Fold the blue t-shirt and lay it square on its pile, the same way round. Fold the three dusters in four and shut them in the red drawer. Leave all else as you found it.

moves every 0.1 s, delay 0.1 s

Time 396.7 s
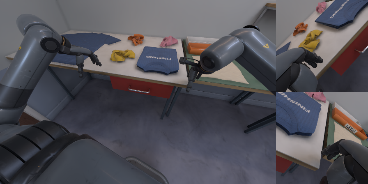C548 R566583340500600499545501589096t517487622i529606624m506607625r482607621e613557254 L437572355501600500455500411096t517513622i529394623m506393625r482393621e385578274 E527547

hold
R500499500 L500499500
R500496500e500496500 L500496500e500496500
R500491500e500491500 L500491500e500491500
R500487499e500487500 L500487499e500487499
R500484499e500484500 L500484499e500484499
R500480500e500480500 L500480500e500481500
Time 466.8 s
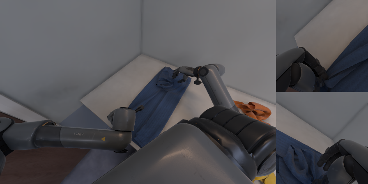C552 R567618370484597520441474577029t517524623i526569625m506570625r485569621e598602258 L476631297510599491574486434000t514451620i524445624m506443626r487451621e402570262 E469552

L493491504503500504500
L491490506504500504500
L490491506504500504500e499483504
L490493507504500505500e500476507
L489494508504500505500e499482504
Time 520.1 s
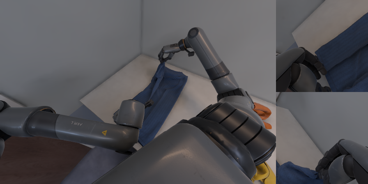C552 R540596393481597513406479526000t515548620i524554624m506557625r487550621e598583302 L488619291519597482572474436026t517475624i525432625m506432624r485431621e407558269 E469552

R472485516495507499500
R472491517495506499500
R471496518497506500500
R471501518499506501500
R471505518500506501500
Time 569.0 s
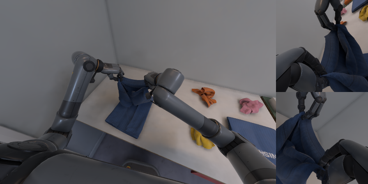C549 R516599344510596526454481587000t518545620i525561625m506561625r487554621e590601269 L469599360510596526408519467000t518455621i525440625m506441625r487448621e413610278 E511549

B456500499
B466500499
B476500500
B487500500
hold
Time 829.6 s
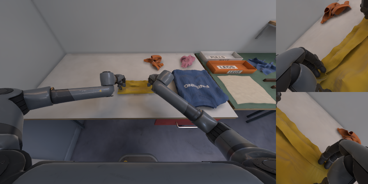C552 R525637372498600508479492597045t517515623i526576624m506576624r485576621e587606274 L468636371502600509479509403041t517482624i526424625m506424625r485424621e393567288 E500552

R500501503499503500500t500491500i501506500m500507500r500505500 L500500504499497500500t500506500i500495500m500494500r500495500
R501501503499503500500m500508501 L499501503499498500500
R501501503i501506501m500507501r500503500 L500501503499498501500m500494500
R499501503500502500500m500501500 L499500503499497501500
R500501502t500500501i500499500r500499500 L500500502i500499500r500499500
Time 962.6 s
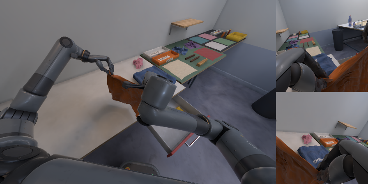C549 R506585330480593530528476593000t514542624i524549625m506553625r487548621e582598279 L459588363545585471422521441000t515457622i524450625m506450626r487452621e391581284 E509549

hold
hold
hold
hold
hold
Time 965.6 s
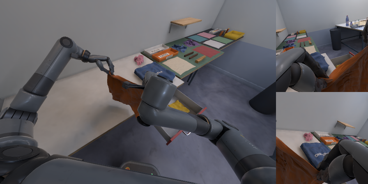C549 R506585330481593530528476593000t514542624i524549625m506553625r487548621e582598279 L459588363544585471422521441000t515457622i524450625m506450626r487452621e391581283 E509549

hold
R492500494 L492497498
R483500489500501501500 L486496495
R478500487e482497511 L482495494501501500500
R476498487501501501500e501465527 L481495493
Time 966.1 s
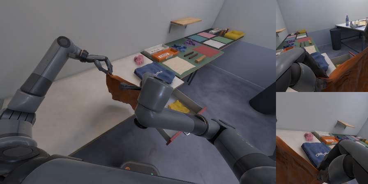C549 R503585328480593530528476593000t514542624i524549625m506553625r487548621e579598280 L456588362544585471422521441000t515457622i524450625m506450626r487452621e390581282 E509549

R475498486500501501500e512433540 L480495493500501499500
R475499485500502501500e503420540 L480495493500501499500
R476499486500503501500e491434530 L481496494501501499500
R479499488499503502500e485452519 L483497495
R485500491499503502500e486468511 L488498497500502499500
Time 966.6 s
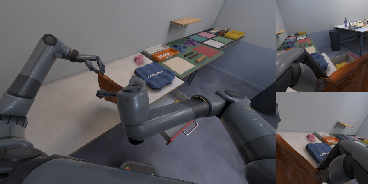C549 R490584320480592533532475591000t514542624i524549625m506553625r487548621e578569297 L446585358545585472422523442000t515457622i524450625m506450626r487452621e386580277 E509549

R492500495500503501500e491477507 L494500500
R500506501e501481503 L501506506501501500500
R507514507e511491498 L507514510
R514521514e520502493 L513521515
R518527518e525505491 L517527518500500500500
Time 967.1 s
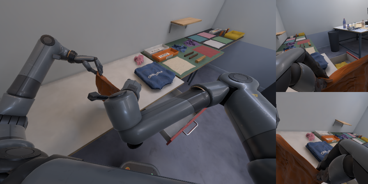C549 R487587320480592533536475590000t514542624i524549625m506553625r487548621e576557301 L444588359546584471421524444000t515457622i524450625m506450626r487452621e388581278 E509549

R520527520e524504490 L519527520
R520522520 L518521520
R520518519 L518516520
R520518519 L518516520
R520519521e521509487 L519518521
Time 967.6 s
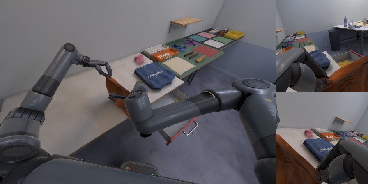C549 R497600330480592533536476590000t514542624i524549625m506553625r487548621e588559295 L454600369546584471421524444000t515457622i524450625m506450626r487452621e396585287 E509549

R522521522 L520521522
R522523522 L520522522
R521524521 L519522521
R519523518 L518522519500500499500
R516521516 L516520516
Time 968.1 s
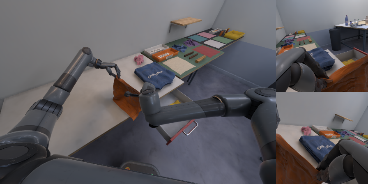C549 R507611341480592533536476590000t514542624i524549625m506553625r487548621e597563289 L464612381545584471420523444000t515457622i524450625m506450626r487452621e407586297 E509549

R515520514e508503493 L513519514
R514519513e506503494 L512518513
R512519512e505504495 L511517512
R511518510 L510517510
R508512506 L506512507
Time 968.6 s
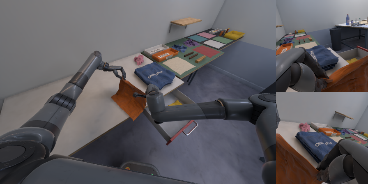C549 R515623350480592533536476590000t514542624i524549625m506553625r487548621e601566286 L472623389546584471420524444000t514457622i524450625m506450626r487452621e420586305 E509549

hold
hold
R500500499
hold
hold
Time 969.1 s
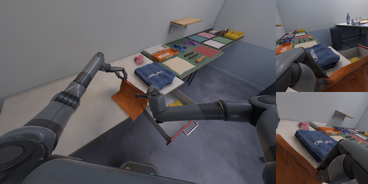C549 R516625351480592533536476590000t514542624i524549625m506553625r487548621e601566285 L473625390546584471420524444000t514457622i524450625m506450626r487452621e422585306 E509549

R492503489501502499500 L496502494502498500500
R484506477502504497500 L492505487503497500500
R480509473502504496500e480516510 L487507483503497500500
R479510476503504497500e478515510 L486507483503498500500
R480513478504503497500e477518508 L484511483503498499500
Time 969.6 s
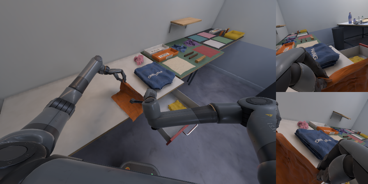C549 R511627344484592536539473588000t514542624i524549625m506553625r487548621e596571288 L471627386546585475422526442000t515457622i524450625m506450626r487452621e415591299 E509549

R481515480504501497500e478518506 L482514483503499497500
R482517482505500497500e478517505 L480516483503500495500
R482518483505500498500 L479518483504501495500
R482521483505500498500 L480520484504501495500
R484523484505500497500 L481522485503500495500
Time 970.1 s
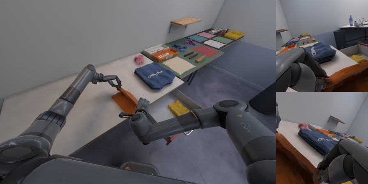C549 R501635333490589544539463584000t514542624i524549625m506553625r487548621e583581291 L462635377552583481425533443000t514457622i524450625m506450626r487452621e407597287 E509549

R486522486505500497500 L484522488503500495500
R489521488505500498500e480514498 L487521490504500495500
R492519491504500499500e485510499 L490519493503500497500
R494517494502500499500 L492516495502500498500
R496515495502500499500 L494513496502500498500
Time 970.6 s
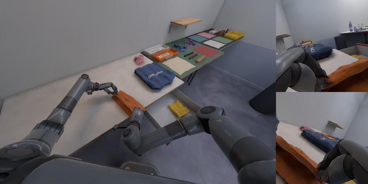C549 R493647327494585552538453580000t514542624i524549625m506553625r487548621e571590290 L454647371559580486428543445000t514457622i524450625m506450626r487452621e407603280 E509549

R498512496502499499500 L495511497502500498500
R498510497502499499500 L496510498502500498500
R499508498501500499500 L497507499
R500505498 L498504500501500499500
hold
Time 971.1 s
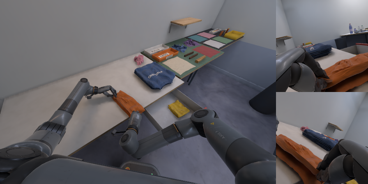C549 R492652325495583555537450579000t514542624i524549625m506553625r487548621e568593288 L452652369561578488430546446000t514457622i524450625m506450626r487452621e408604280 E509549

hold
L500499501
Rt508538479i498477488 Lt507468483
R501499500498500500500t506526487i499486493m500494496r500505501 L499499501500499503500t505479490i499513494m500506495r500495500e494496497
R500499500495500501500t503502497i501505499m500507499r499515501 L498499500500497506500t503501499i501495500m500490500r499489500
R499499499494501501500t502484500i502516501m500516500r498518500 L497498498500497508500t502517502i502482500m500485499r498478502
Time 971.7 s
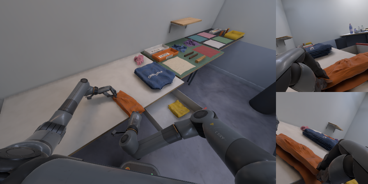C549 R492653325495584554537451579000t514542624i524550625m506553625r487549621e568593288 L452653369560579488429546446000t514457622i524450625m506449626r487451621e407604279 E509549

R498500497494501501500t503480501i502519500m500515500r499512500 L497498496500497508500t503520502i502481500m500486499r499484500
R496499497493500502500t502482501i502516500m500510500r499509500 L497499496500496508500t502517502i501485500m500489499
R495499497493500502500t501493500i501506500m500503500 L497500495500496508500t500507500i501494500m500495499
R494500496494500501500t500499500e497498502 L496499494500497508500t500501500i500499500
R492500494494500500500 L495500493501497509500i500501500
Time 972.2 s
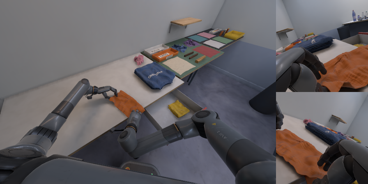C549 R490653323493590544539462584030t517523623i526570625m506569624r485569621e569594288 L450653367549587492427535441030t517477624i526430625m506431625r485431621e401603273 E509549

R490501493493499499500i500499500 L493500492502496510500
R489501492493499499500 L492501490502496510500
R490500491493500500500 L491500489501496509500
R492499490493499500500 L490499489501496508500
R495496489496496499500 L490496488501496506500
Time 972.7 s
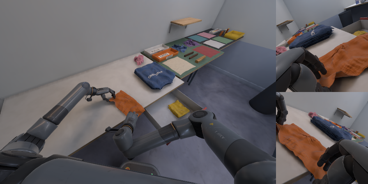C549 R485653319494594532538472588029t517524624i526569625m506569625r485570621e566594288 L445653363533594496426524437029t517476624i526431625m506431624r485431621e394600265 E509549

R498491487500493498500 L489491488501496502500
R501486485502492497500 L488485488500496500500
R503484485502491497500e507488507 L488482489500496500500
R505485487504489497500 L487480491500495499500
R507488490506487497500 L486480493500495498500
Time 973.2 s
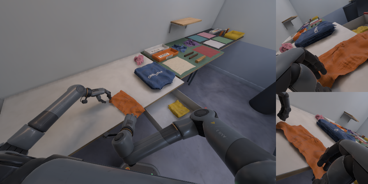C549 R484647311493595531524472593029t517524624i526569625m506569625r485570621e569590291 L438646356529596500431521431028t517476624i526431625m506431624r485431621e387595254 E509549

R510490492506487498500 L486479494500495498500
R513490493507487498500 L486477495500495498500
R516491495507486497500e519477506 L487476495500495497500
R518492497507486497500e521473506 L487475495500495497500e492488488
R520493500507487498500e523473503 L486474496500495498500
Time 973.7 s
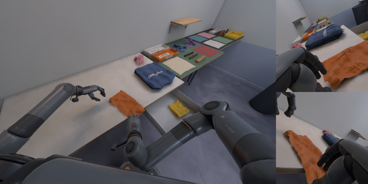C549 R490642308489591539501460592029t517524624i526569625m506569625r485570621e577582293 L432635354533594504439524425028t517476624i526431625m506431624r485431621e383591248 E509549

R521494501506488498500e523473501 L488474496500495498500
R514496501504492498500 L493483498
hold
hold
hold
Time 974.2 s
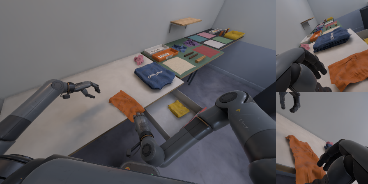C549 R497639308485588545484453587029t517524624i526569625m506569625r485570621e585571294 L427625353535593506444526421028t517476624i526431625m506431624r485431621e380587244 E509549

R500500500
hold
Re511514489
Re520528478
Re522532473
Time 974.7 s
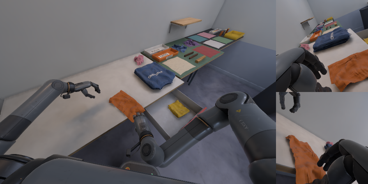C549 R497639308485588545484453587029t517524624i526569625m506569625r485570621e589577289 L427625352535593506444526421028t517476624i526431625m506431624r485431621e381587244 E509549

R502500500e520532470
Re517531468
Re513530466
Re510529465
R501501500e507528464
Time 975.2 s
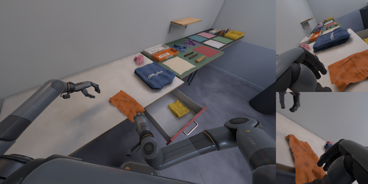C549 R497639308485588545484453587029t517524624i526569625m506569625r485570621e596591276 L427625353535593506444526421028t517476624i526431625m506431624r485431621e381587244 E509549

Re505528462
Re502527461
R501500500e499525460
Re496523460
Re493522459
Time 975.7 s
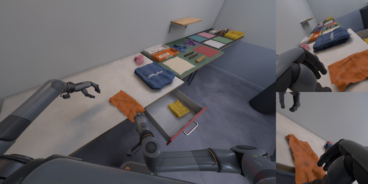C549 R497639308485588545484453587029t517524624i526569625m506569625r485570621e599605255 L427625353535593506444526421028t517476624i526431625m506431624r485431621e381587244 E509549

R500501500e489520458
Re486518457
R501500500500500500500e486515462
Re491508479
hold
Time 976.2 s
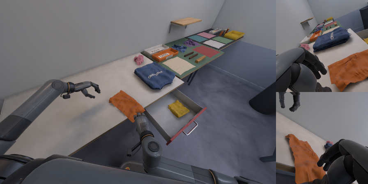C549 R498639308485588545484453587029t517524624i526569625m506569625r485570621e593615234 L427625353535593506444526421028t517476624i526431625m506431624r485431621e381587244 E509549

R500500500 L500500500
hold
hold
R509509504504496501500t500496500i500505500m500505500r500504499
R517517509507492501500t500490500i501510500m500510500r499510500
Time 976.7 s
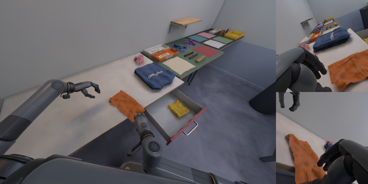C549 R498639308485588545484453587029t517524624i526569625m506569625r485570621e593616232 L427625352535593506444526421028t517476624i526431625m506431624r485431621e381587244 E509549

R520521511508490502500t500485500i501515500m500515500r499513500
R517519512509489502500t500483500i502516500m500517500r499515500
R514518512509489502500t500484500i501515500m500515500r499515500
R510517512508490502500e512488509
R507515513508490502500
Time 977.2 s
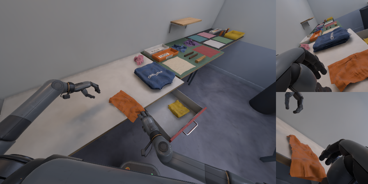C549 R505649314473580554471440575069t517504624i527590625m506590625r484589621e604607232 L427625352535593506444526421028t517476624i526431625m506431624r485431621e380587244 E509549

R505513513508489502500
R502512513508489502500
R499510513507490502500
R496508513505491502500
R493506514503492502500
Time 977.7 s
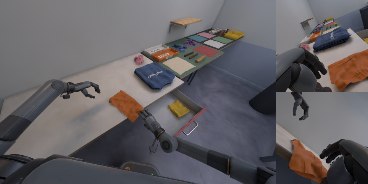C549 R507656321460570559461429558079t517499624i528594625m506594625r483594621e607602243 L427625352535593506444526421028t517476624i526431625m506431624r485431621e380587244 E509549

R489505516502493502500
R486504518502494503500
R484503519502494503500
R483502519502494502500
R488501512
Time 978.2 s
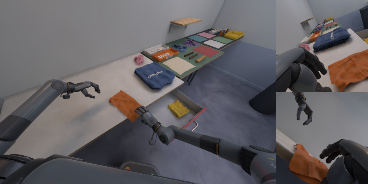C549 R500659331449565557457424548079t517499624i528594625m506594625r483594621e601600261 L427625352535593506444526421028t517476624i526431625m506431624r485431621e381587244 E509549

hold
R500500499
hold
R500501500
R497505504
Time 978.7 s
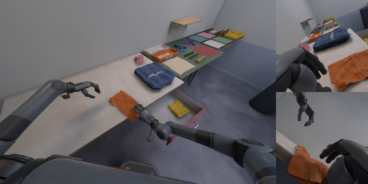C549 R498659333448564556456423547079t517499624i528594625m506594625r483594621e600600262 L427625352535593506444526421028t517476624i526431625m506431624r485431621e380587244 E509549

R494508506t500502500i500499500m500498500r500498500
R494506506t500503500m500499500
R495502505t500513501i500494501m500496500
R496499505t500501500i500501500m500499500
R496498505t500508500i500496500m500497500r500495500
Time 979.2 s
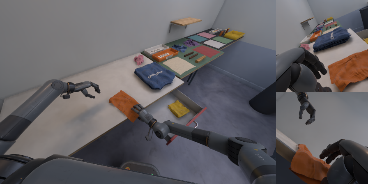C549 R496662336448564556456423547072t517504624i528592625m506592625r483592621e597601264 L427625352535593506444526421028t517476624i526431625m506431624r485431621e381587244 E509549

R498498502t500497499i500502499r500499500
R500498500499500499500t500503499i500496499m500493500r500494500
R502498498t500507500i499492500m500488500r501490500
R502497498499500499500t500504500i499489500r501489500
R502497498499500499500t500504500i500495500m500495500r500495500
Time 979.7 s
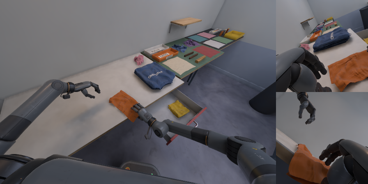C549 R495661336448565555455424548060t517509624i527587625m506584625r484585621e596601265 L427625352535593506444526421028t517476624i526431625m506431624r485431621e381587244 E509549

R502497498498500498500t500503500i500496500m500498500r500498500
Ri500497500
R501497498499500499500t500505500i500496500m500497500r500496500
R502498498499500499500t501517498i499490499m500493499r501493500
R502497498498500499500t500503500i500495500m500495500r500495500
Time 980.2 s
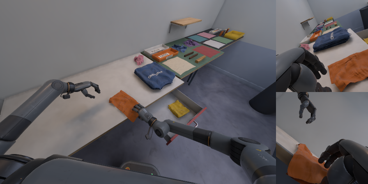C549 R496659335450568553453427550044t517517624i526577625m506576625r485577621e599600263 L427625352535593506444526421028t517476624i526431625m506431624r485431621e381587244 E509549

R502497498498500498500t499503500i500495500m500495500r501494499
R502498498t499501500i500496500m500495500r501494500
R502497497499500499500i500495500m500495500
R502497497498500498500t500504500i500495500m500495500r500495500
R502499498t500503500i500495500m500495500r501494500
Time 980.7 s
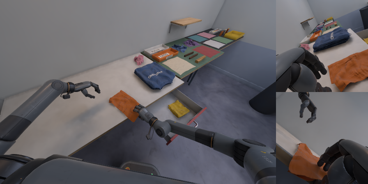C549 R497658334452571552452429552028t517524623i525569625m506568625r486568621e600600262 L427625352535593506444526421028t517476624i526431625m506431624r485431621e381587244 E509549

R502500498499500499500t500503500i500495500m500495500r501494500
R502500498499500499500t500504500i500495500m500495500r501494500
R502499498499500499500i500495500m500495500r501494500
R502500498499500499500t500504500i500495500m500495500r501494500
R502500498499500499500t500504500i499495500m500495500r501494500
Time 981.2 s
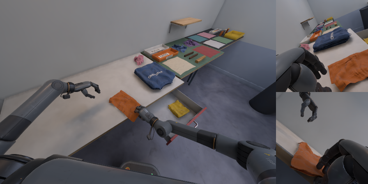C549 R498658333454573550450432554015t517529623i525560625m506560625r486558621e602600260 L427625352535593506444526421028t517476624i526431625m506431624r485431621e381587244 E509549

Rt500504500i499494500m500495500r501494499
Rt500504500i499494500m500495500r501494499
Rt500504500i499494500m500495500r501494500
Rt500505500i499494499m500494500
Rt500505500i500495498m500494499
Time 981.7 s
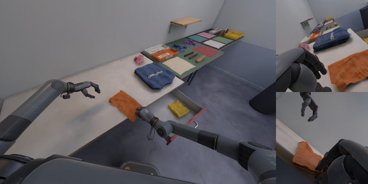C549 R498658333454574549449433554002t517534623i524553625m506553625r487550621e602599259 L427625352535593506444526421028t517476624i526431625m506431624r485431621e381587244 E509549

Rt500506500
Rt501511497i499493498m500496498
Rt503526490i499485494m500492496
Rt505538481i498477489m500487493
Rt506540479i498476488
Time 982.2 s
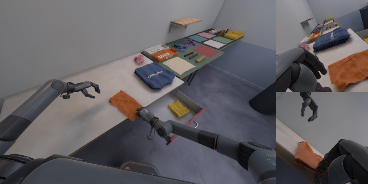C549 R498658333454574549449433554000t516536624i524551625m506550625r487547621e602599259 L427625352535593506444526421028t517476624i526431625m506431624r485431621e381587244 E509549

Rm500486492
hold
Ri498476487
R500498500498502499500
R498494501495505496500
R498490501494507495500
R498489500495506496500
